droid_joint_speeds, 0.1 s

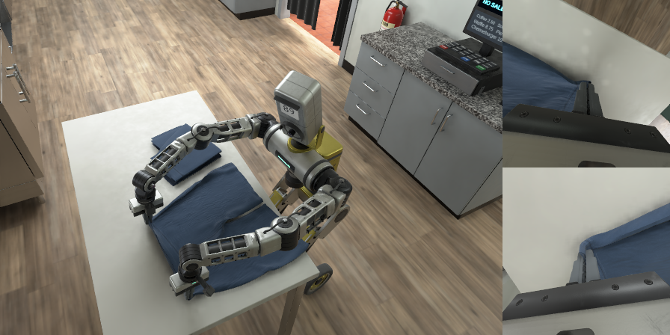R joints 102 8 -113 35 -69 82 -66, 638 -145 832, 12 0 -99, -99 0 -12, 3. L joints 100 15 -104 35 -77 84 -70, 646 202 837, 14 0 -99, 99 0 14, 2. Torso joints 233. Base. Camera 789 707 1937, -41 -56 -72, -82 56 3

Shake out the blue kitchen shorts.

[-0.09, -0.12, 0.01, -0.27, 0.02, 0.07, -0.14, 1.00, -0.08, -0.08, 0.00, -0.17, 0.00, -0.04, -0.08, 1.00, 0.000, 0.000, 0.000, 0.00]
